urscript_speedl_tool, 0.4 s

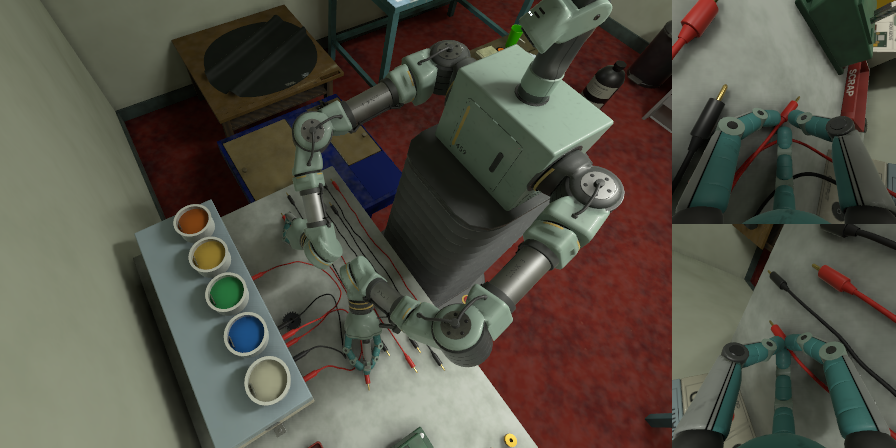R -117 966 526, -44 63 64, 35 78 -52, 2, tips 0 -8 145, 9 4 146, -8 4 146. L 96 971 128, 10 62 -78, 8 -78 -62, 11, tips 0 14 146, 12 -6 145, -12 -6 145. Base. Camera 1788, 2 88 48, 100 -2 0

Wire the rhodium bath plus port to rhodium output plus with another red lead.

speedl(in_tool([0.000, 0.000, 0.000, 0.00, 0.00, 0.00]), a=5) # right
rq_move(255) # right
set_thumb([0.000, 0.000, 0.000]) # right
set_index([0.000, 0.000, 0.000]) # right
set_middle([0.000, 0.000, 0.000]) # right
speedl(in_tool([-0.001, -0.001, 0.002, -0.02, 0.01, 0.00]), a=5) # left
rq_move(223) # left
set_thumb([0.000, 0.009, 0.003]) # left
set_index([0.016, -0.009, 0.010]) # left
set_middle([-0.013, -0.010, 0.011]) # left
set_base([0.000, 0.000, 0.000])
